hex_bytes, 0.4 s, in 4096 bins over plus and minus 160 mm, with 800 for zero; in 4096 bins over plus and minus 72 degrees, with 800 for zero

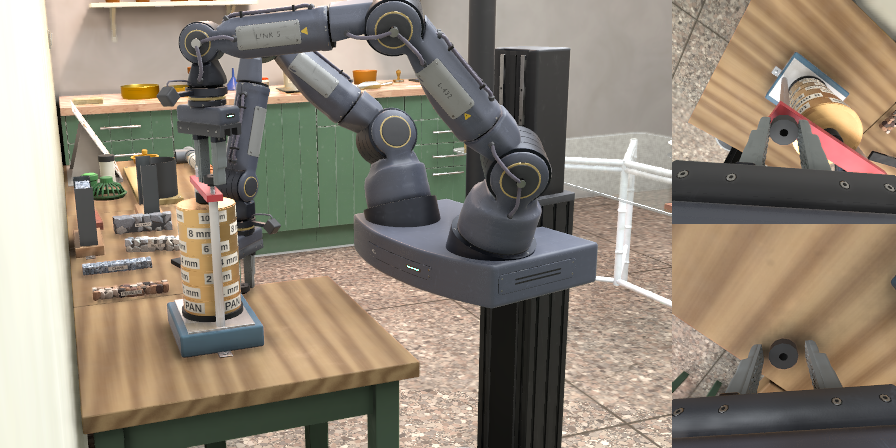R -214 573 1669, 0 100 0, -44 0 -90, 44. L -217 270 1365, 0 100 0, -76 0 66, 28. Base. Camera 589, -1 25 97, 100 2 0

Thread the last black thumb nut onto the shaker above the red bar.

7F97FA80280080080099380680187C8027FF785D2E800800800
